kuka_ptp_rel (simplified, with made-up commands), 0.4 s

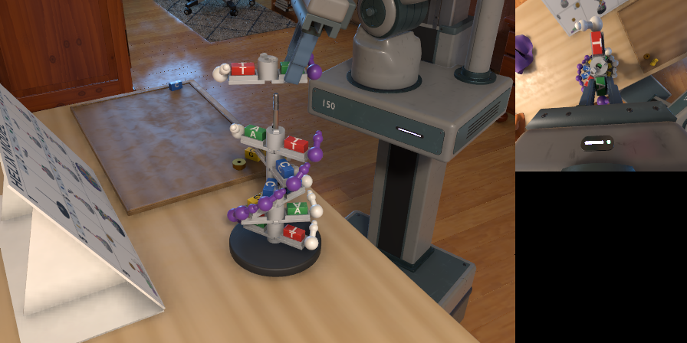R joints -79 45 -90 101 36 65 28, 541 120 300, 24 -23 -94, -69 -72 1, 22. Torso joints 489. Camera 1116 574 598, -63 -57 -54, -67 75 -1

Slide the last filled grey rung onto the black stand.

PTP_REL {A1 0.10, A2 1.05, A3 1.04, A4 -1.80, A5 0.26, A6 0.98, A7 2.02}
GRIP(0.0)
